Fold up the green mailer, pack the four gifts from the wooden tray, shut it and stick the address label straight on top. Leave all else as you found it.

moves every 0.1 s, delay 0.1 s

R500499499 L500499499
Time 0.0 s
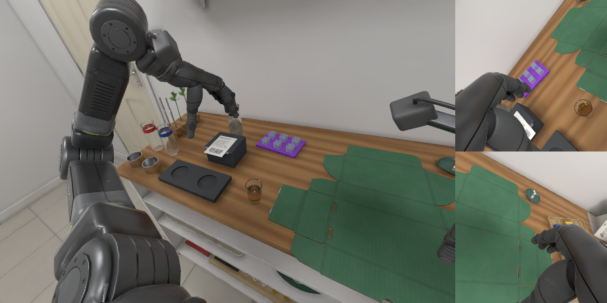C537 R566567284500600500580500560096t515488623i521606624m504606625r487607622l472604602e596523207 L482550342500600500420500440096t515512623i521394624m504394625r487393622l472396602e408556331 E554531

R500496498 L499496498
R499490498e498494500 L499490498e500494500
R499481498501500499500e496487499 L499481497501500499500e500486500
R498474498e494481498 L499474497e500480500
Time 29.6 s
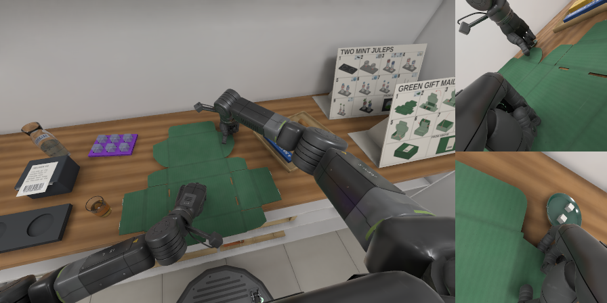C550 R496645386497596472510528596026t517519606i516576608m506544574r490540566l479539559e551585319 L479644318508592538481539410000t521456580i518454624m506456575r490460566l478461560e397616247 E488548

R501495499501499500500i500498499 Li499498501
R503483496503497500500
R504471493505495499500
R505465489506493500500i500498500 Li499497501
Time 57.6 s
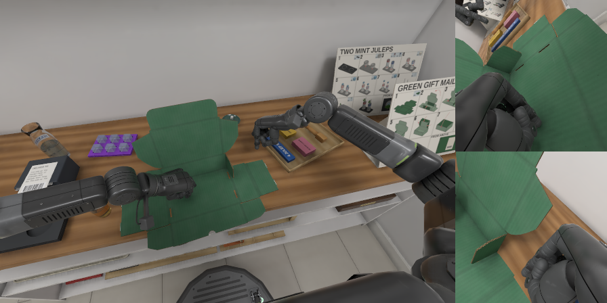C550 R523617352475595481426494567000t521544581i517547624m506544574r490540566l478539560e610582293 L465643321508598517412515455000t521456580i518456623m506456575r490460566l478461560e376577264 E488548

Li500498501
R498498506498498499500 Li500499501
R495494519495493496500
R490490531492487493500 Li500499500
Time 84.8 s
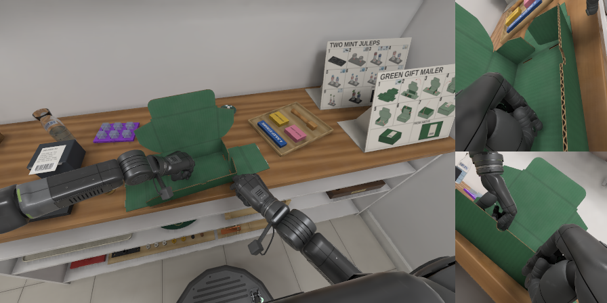C550 R505634322460576550452435559000t521544580i517549625m506544574r490540566l478539560e590624231 L463644340505599516427515433000t521456580i519462620m506456575r490460566l478461560e383580271 E488548

R542493519490507493500 Li497494502
R536494518491506494500
R521496512495504496500 Li497493503
hold
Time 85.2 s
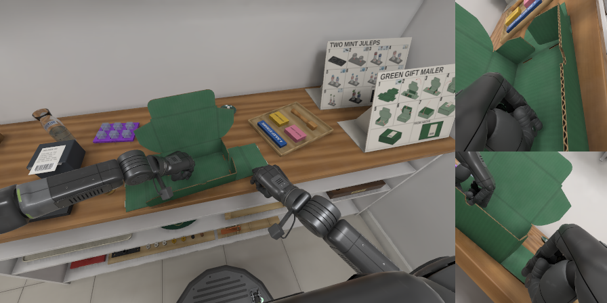C550 R521633328469584544453446570000t521544580i517547624m506544574r490540566l478539560e601617235 L463644340505599516427515433000t521456580i519462619m506456575r490460566l478461560e383580271 E488548

R500499501
Li497494503
R500500502 Li497494503
R505501519494501498500 L497509500
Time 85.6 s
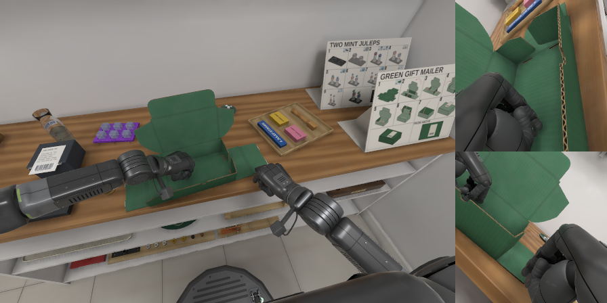C550 R522632328471585544453447571000t521544580i517547624m506544574r490540566l478539560e602617236 L463644340505599516427515433000t521456580i519462620m506456575r490460566l478461560e383580271 E488548

R512502540487502496500 L497510500
R518503556483503495500
R520504558484504495500 Li497493503
R520507557488505495500
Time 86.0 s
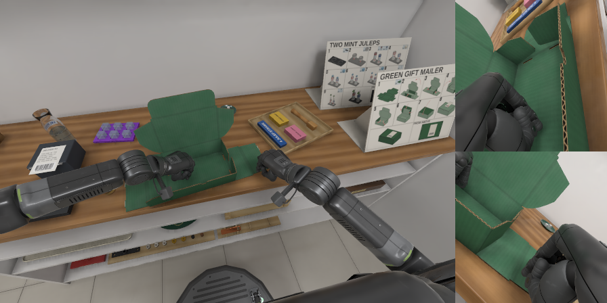C550 R528634345477593528453464581000t521544580i517547624m506544574r490540566l478539560e605613258 L463644340505599516427515433000t521456580i519463619m506456575r490460566l478461560e383580271 E488548

R519509555492506496500 Li496491504
R518513549495506497500
R515515542497505497500 L497510499i496490504
R508518527498504498500
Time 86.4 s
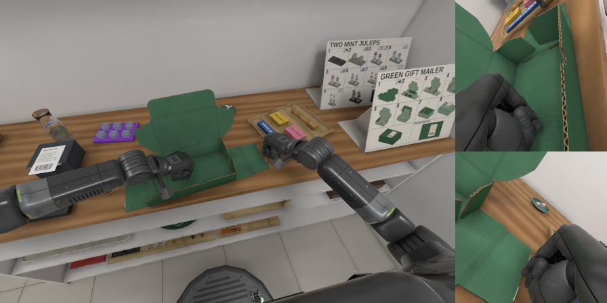C550 R535639364483596521458473587000t521544580i517547624m506544574r490540566l478539560e601611272 L463644340505599516427515433000t521456580i519463619m506456575r490460566l478461560e383580271 E488548

R501520513 Li496490504
R496516503 Li495489505
R494507499
R493502498
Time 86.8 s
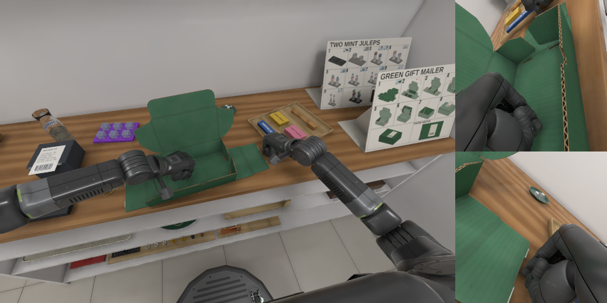C550 R535644368484596521460474588000t521544580i517547624m506544574r490540566l478539560e599613274 L463644340505599516427515433000t521456580i519463619m506456575r490460566l478461560e383580271 E488548

R492502497
R494502498 Li495489504
Ri500502501 Li495488504
Li495488505
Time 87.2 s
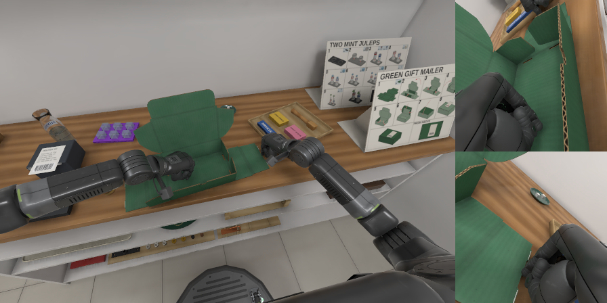C550 R534644367485596522460474588000t521544580i517547624m506544574r490540566l478539560e597614274 L463644340505599516427515433000t521456580i519463619m506456575r490460566l478461560e383580271 E488548

Li495488505
R496502499
R496500499499499502500 L497510499
R496496500496497508500
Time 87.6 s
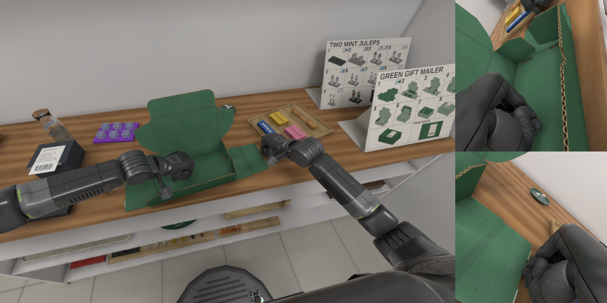C550 R534644367484596521460474588000t521544580i517548625m506544574r490540566l478539560e597614273 L463644340505599516427515433000t521456580i519462619m506456575r490460566l478461560e383580271 E488548

R496491500494496513500
R495487500493495515500 Li495489505
R493485499494496514500i500499500
R492485498495496512500i500499500
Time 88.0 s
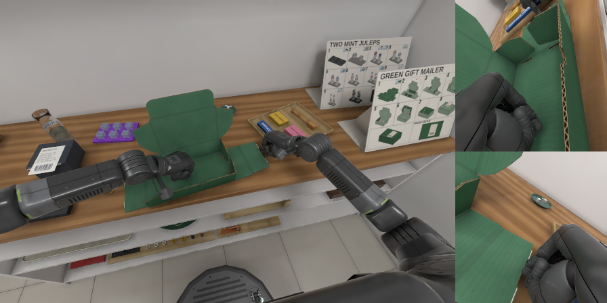C550 R533641367470594513460474588000t521544580i517549625m506544574r490540566l478539560e600611274 L463644340505599516427515433000t521456580i519463618m506456575r490460566l478461560e382580271 E488548

R490486496496497509500 Li495488506
R489488496497498505500
R487489495498499503500
R485490494499499502500
